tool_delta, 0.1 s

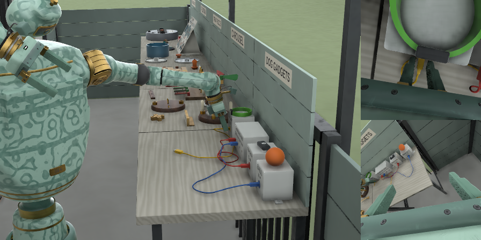R -309 271 1203, 78 61 11, -11 31 -94, 110. L 173 667 1968, 31 95 3, 7 0 -100, 24. Camera 712, -1 31 95, 100 2 0

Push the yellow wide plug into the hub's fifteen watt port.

R500500500 L498499495499500502500
